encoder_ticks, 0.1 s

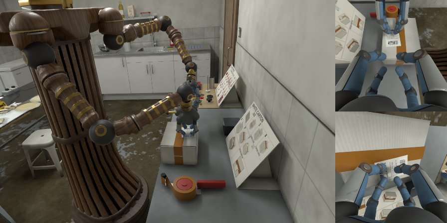R joints 10 44 -63 88 57 -93 -4, 610 167 918, -13 35 -93, 43 86 26, 38, tips 0 -34 183, 25 0 179, 0 24 179, -28 -1 180. L joints 79 100 -131 115 -26 24 -141, 546 343 976, 26 -67 -70, -48 -71 51, 46, tips 0 34 179, 32 0 178, 0 -32 178, -32 0 179. Torso joints 424. Base. Camera 1066 -782 1544, -47 77 -43, 87 49 -7
2166,2549,1332,3051,2702,990,2000,38,0,-34,183,25,0,179,0,24,179,-28,-1,180,2949,3189,556,3356,1751,2326,445,46,0,34,179,32,0,178,0,-32,178,-32,0,179,424,0,0,2048

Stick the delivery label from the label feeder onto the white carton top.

2145,2557,1328,3056,2704,996,2028,35,0,-28,181,24,0,179,0,24,179,-26,0,179,2972,3239,568,3370,1753,2353,456,78,0,51,179,51,0,178,0,-51,178,-51,0,179,421,0,0,2048
